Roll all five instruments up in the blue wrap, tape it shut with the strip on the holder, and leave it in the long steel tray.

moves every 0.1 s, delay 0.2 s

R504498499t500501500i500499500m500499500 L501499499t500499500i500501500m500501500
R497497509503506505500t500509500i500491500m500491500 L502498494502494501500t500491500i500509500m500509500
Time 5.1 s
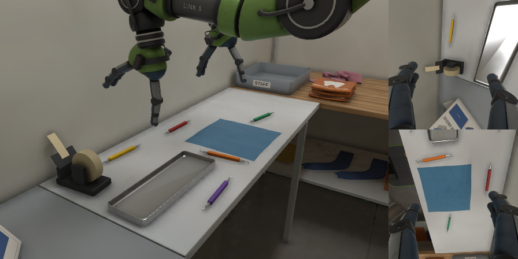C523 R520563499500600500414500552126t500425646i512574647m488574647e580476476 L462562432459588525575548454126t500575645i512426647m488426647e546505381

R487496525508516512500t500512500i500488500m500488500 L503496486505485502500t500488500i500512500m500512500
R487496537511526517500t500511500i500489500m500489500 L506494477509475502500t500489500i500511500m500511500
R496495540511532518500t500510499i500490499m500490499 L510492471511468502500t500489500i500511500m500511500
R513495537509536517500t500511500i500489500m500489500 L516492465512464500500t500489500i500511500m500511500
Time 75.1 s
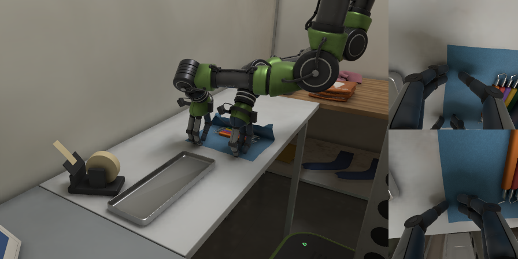C523 R534614471500600500556500583014t500484645i512515646m488515646e621541519 L505614492500600500557500583016t500517645i512484646m488483646e573545446

R504502504t500505500i500495500m500496500 L504501502t500497501i500505500m500504500
R504502504t500505500i500495500m500496500 L504501503t500497501i500505500m500505500
R504502504t500505500i500495500m500496500 L504501503t500497501i500505500m500505500
R504500504t500505500i500495500m500496500 L504500503t500496500i500505500m500505500
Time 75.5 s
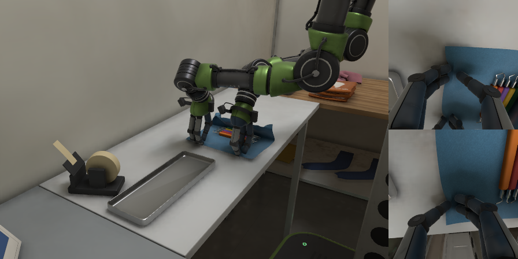C523 R534614472500600500556501583004t500489646i512510647m488510646e623541520 L505614493500600500556500583008t500513645i512489647m488487647e574545445

R505493506t500505500i500495500m500496500 L505492504t500496500i500505500m500505500
R507484508t500506500i500495500m500496500 L506483506t500496500i500505500m500505500
R508474510i500494499m500495500 L508474510t500496500i500505500m500506500
R510472512t500505499i500494499m500495500 L509472512t500495500i500506500m500506500
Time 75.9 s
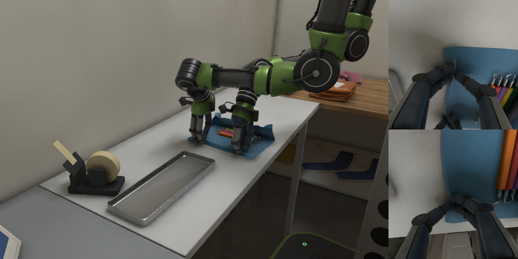C523 R535614474500600500556500583000t500493646i512507647m488507647e624542521 L506614494500600500556500583000t500509645i512493647m488491647e574545445

R508480509i500496498m500498499 L508480509t500494499m500506499
R505490505t500509496i500493497m500494497 Lt500497499i500503499m500503499
Rt500514493i500489495m500491495 Lt500492497i500507497m500507497
Rt500516492i500487494m500489495 Lt500488494i500510495m500510495
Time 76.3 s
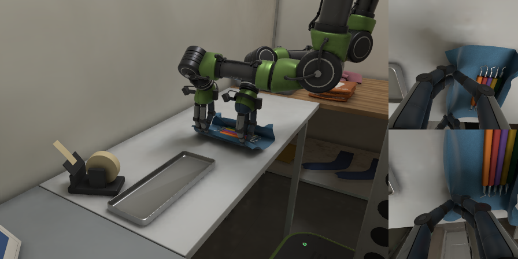C523 R538605477500600500556500583000t500494647i512506648m488506648e629543523 L509605498500600500556500583000t500507647i512496648m488495648e576545445

Lt500486493i500512494m500512494
Rt500515493
Lm500511495
R502499501501500500500 L502498502
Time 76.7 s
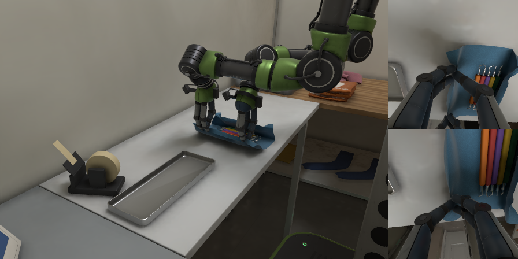C523 R538605478500600500556500583000t500495647i512505648m488505647e628543523 L509605498500600500556500583000t500506646i512496648m488496647e576545445

R506495506502500499500 L505494507501500500500
R510492512 L509491513502500499500
R514491518503500498500 L513490518503500498500
R515494521504500497500 L515493520504500497500
R516499521505500497500 L515499521505500497500
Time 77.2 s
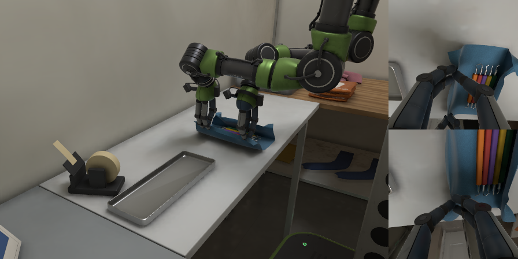C523 R540603480501600502556498583000t500495647i512505648m488505647e631544524 L510603500501600501556498583000t500506646i512496648m488496647e576545445

R515505520505500497500 L514505520505500497500
R514512519504500497500 L514511519504500497500
R513515518 L513515518
R514515518 L513515519502500499500
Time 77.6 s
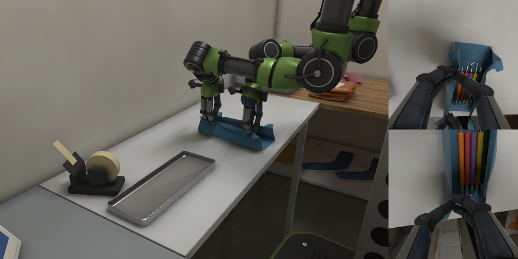C523 R545603488504600507556492582000t500495647i512505648m488505647e635544526 L516603508505600507556492582000t500506646i512496648m488496647e577545445

R515513519501500500500 L514512520
R515509520 L515508520
R514506519 L514505519
R510503513 L510503513
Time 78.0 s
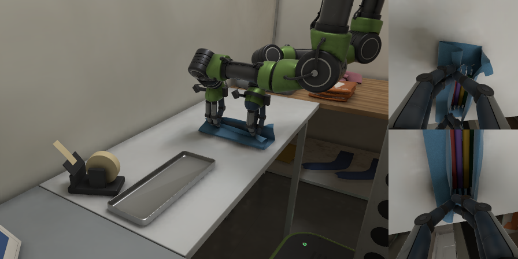C523 R549608493506599508556490582000t500495647i512505648m488505647e638545528 L519608514506599508556490582000t500506646i512496648m488496647e576545445

hold
hold
hold
R504501504498500501500 L503501504498500502500
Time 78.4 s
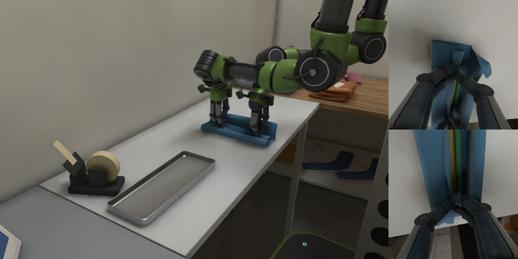C523 R552610499505599509556490582000t500495647i512505648m488505647e643545529 L523610519506599508556490582000t500506646i512496648m488496647e576545446

R507502508495500503500 L506502508495500504500
R509503511493500504500 L508502511494500505500
R509503511493500505500 L508501511494500505500
R506502507 L506500508496500503500t500492496i500506497m500506497
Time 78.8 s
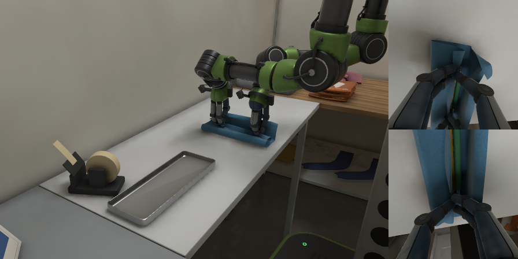C523 R553610500504600505556493582000t500495647i512505648m488505647e646545530 L524610520503600505556494582000t500506646i512496648m488496647e576545446

L503498504t500502498i500496498m500497498
L501496501t500509499i500490499m500490499
L500494498t500510500i500488500m500489500
Ri500488495 L500490493506500496500t500509500i500490500m500490500
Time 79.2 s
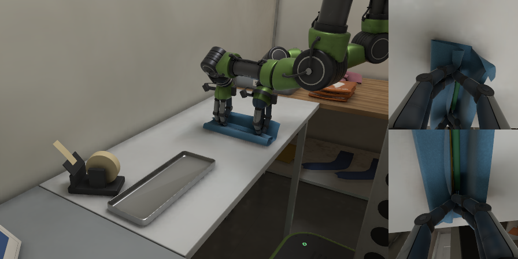C523 R555611503500600500557500583000t500495647i512505648m488505647e649545531 L526610523500600500557500582000t500507646i512496647m488495647e576545447

L500486486512500491500t500497500i500504500m500504500
L500486477522500485500t500496500i500505500m500505500
Rm500490496 L500491471528500480500m500504500
R501498500t500508495i500493496m500495497 L501502472531500479500t500496500i500505500m500505500
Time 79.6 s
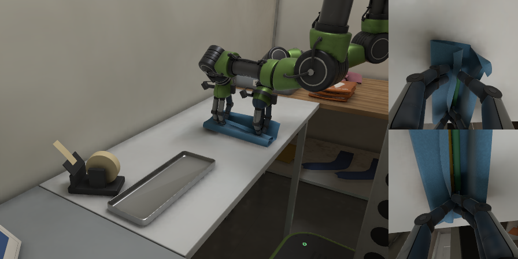C523 R555611502500600500556500583000t500495647i512505648m488505647e649545531 L525607521504600506556492582013t500516645i512486647m488485646e577545445

R501497500t500497498i500503498m500503499 L503512477530500480500t500496500i500505500m500505500
R501496500t500490499i500509499m500509500 L504519487520500487500t500495500i500505500
R501494500t500489499i500510499m500510500 L504521494510500493500t500495500i500506500m500505500
R502485502t500490500i500509500 L503515499t500495500i500506500m500505500
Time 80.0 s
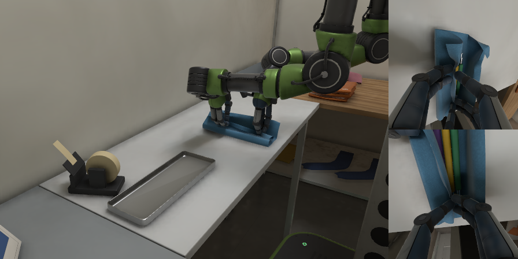C523 R555610502500600500557500583000t500494646i512505647m488506647e650545531 L526607512527588540550452572000t500510645i512493647m488492647e579545444

R503475504499500501500t500505500i500496500m500495500 Lt500495500m500505500
R505465511493500505500t500504500i500496500m500495500 Lt500496498i500503498m500501499
R508463519486500509500t500505500 Lt500490496i500506497m500505498
R512472531478500514500t500505500i500495500m500494500 Lt500486493i500509495m500508496
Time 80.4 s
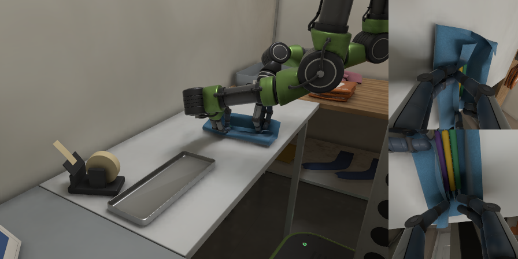C523 R555604503499600500556501583008t500487646i512512646m488512647e652545531 L527611511533582548546442567000t500509647i512498648m488497647e576545444

R515485540473499518500t500505500 Lt500485493i500510495m500509496
R516500545470500521500t500505500i500496500m500495500
R514511543469500522500t500505500i500495500m500494500
R508525531471501520500t500501500i500499500m500499500
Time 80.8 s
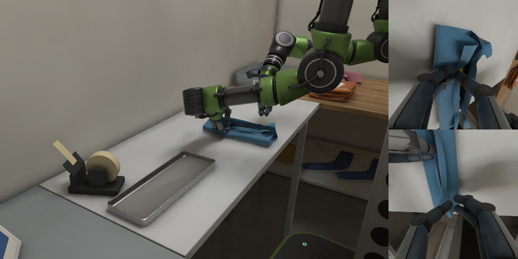C523 R558596512486596478554526580000t500492646i512508647m488507647e662544529 L527612511533582548546442567000t500508646i512498647m488498646e576545445

R503536517476501518500t500503498i500498499m500497498
R499538505484501511500t500501499i500499500m500500499
R498532500t500502499i500498500m500499499
R499519498498500502500t500503499i500497499m500498499 Li500510496
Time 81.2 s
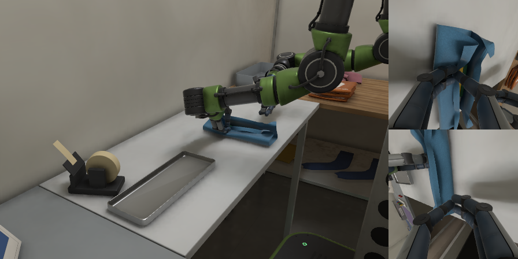C523 R561602523464576446543565563000t500494646i512505647m488504647e660544523 L527612511532582548546442567000t500508646i512498647m488498646e576545445

Rt500503499
Rt500502499i500498499
hold
Rt500502499
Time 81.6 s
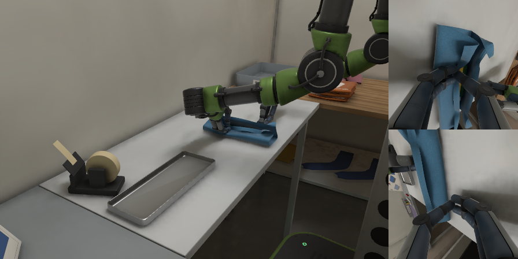C523 R561611522460570441539571558000t500495645i512504647m488504647e656545525 L527612511533582547546442567000t500508646i512498647m488498646e576545445

hold
hold
hold
hold
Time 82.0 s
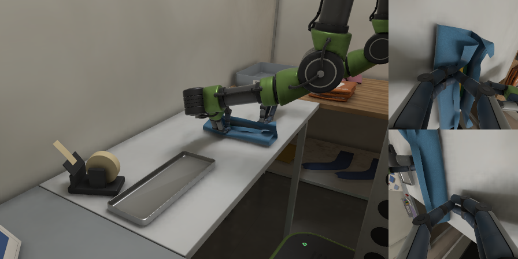C523 R561611522460571442539571559000t500495645i512504646m488504647e656545525 L527612511533582547546442567000t500508647i512498647m488498646e576545445

hold
hold
hold
hold
hold
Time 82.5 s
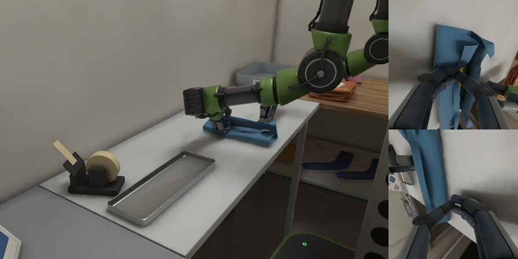C523 R561611522460571442540571559000t500495645i512504646m488504647e656545525 L527612511533582548546442567000t500508647i512498647m488498646e576545445

hold
hold
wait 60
R490501504506500496500 L501497497
R479501508511500492500 L500492494
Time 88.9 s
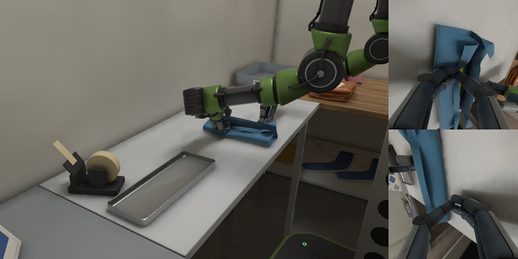C523 R561611522460571442540571559000t500495645i512504646m488504647e656545525 L527612511533582548546442567000t500508647i512498647m488498646e576545445

R470501512517500488500 L498492489
R468501512518500487500 L495494484
R466501509515500491500 L494498480
R467502504509500495500 L494500480
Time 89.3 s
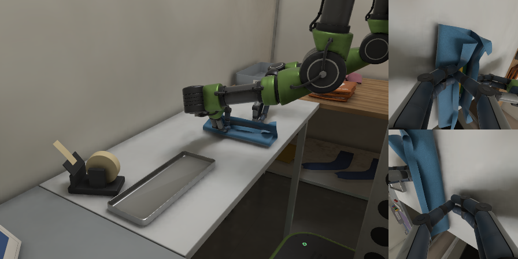C523 R552612526470584454547555569000t500495645i512504646m488504647e650545529 L526610508533582547546443568000t500508646i512498647m488498646e577545444

R471503498 L494505483
R477503493 L495508487
R487502493 L499507495
R494501496500501500500 L504504503
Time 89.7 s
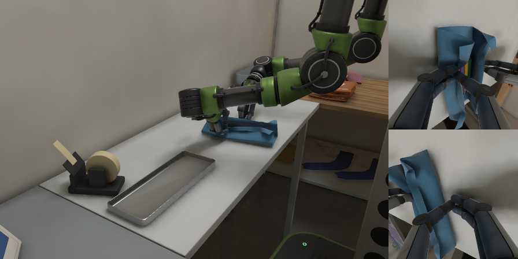C523 R542613527474588461549547573000t500495645i512504646m488504647e643545532 L524610502533582547546442567000t500508646i512498647m488498646e576545444

R500500498 L508501509
L509500510
L509499511
L508499511
